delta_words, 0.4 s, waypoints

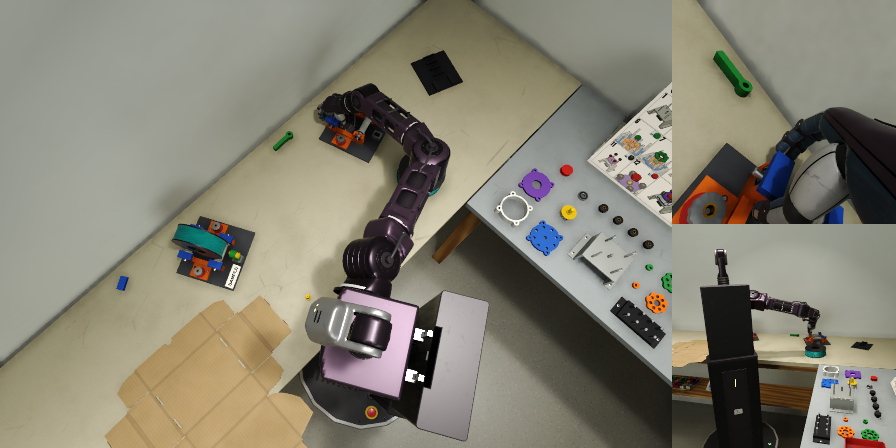R -21 1246 711, 0 100 0, -88 0 47, 48, tips 13 9 105, 20 69 106, 6 69 106, -8 34 55, -18 33 50. Base. Camera 1305, -1 96 29, 100 1 0

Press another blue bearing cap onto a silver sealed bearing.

R right 0 close 11t500506500i500494500m500492500r500500500l500500500 B500500500
